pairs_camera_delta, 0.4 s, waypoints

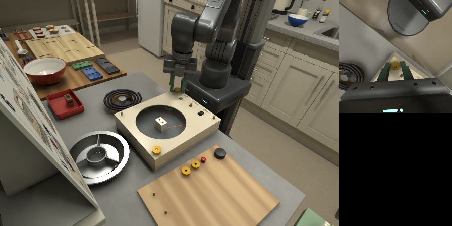R 30 -91 747, -8 76 65, 99 14 -5, 32. Base. Camera 1345, 8 -76 -65

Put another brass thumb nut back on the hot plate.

position x=+2 y=-17 z=-21 rotation rx=+0.2 ry=-1.4 rz=-1.3 | base forward=+0 left=+0 turn_left=+0.0
